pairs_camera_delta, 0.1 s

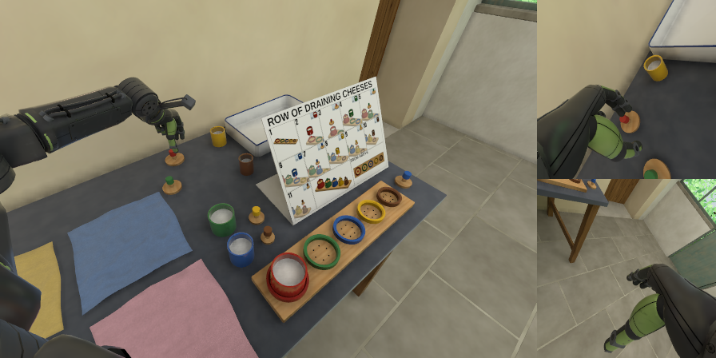R 582 362 180, 0 71 71, 31 -67 67, 96, tips 15 -12 123, 21 106 124, 4 106 125, -13 107 122, -28 104 102. L -277 -112 747, 1 71 70, 9 70 -71, 50, tips 15 -14 125, 24 -79 125, 6 -80 126, -10 -40 66, -21 -39 60. Base. Head 18 45. Camera 575, 0 -71 -71

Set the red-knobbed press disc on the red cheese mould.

R: position x=+0 y=+0 z=+0 | L: position x=-30 y=-12 z=+35 rotation rx=+0.3 ry=-0.2 rz=+0.0 grip=-1 thumb thumb_x=+0 thumb_y=+0 thumb_z=+0 index index_x=+0 index_y=+0 index_z=+0 middle middle_x=+0 middle_y=+0 middle_z=-1 ring ring_x=+0 ring_y=+0 ring_z=+0 little little_x=+0 little_y=+1 little_z=+0 | base forward=+0 left=+0 turn_left=+0.0 | head pan=-0.1 tilt=+0.0
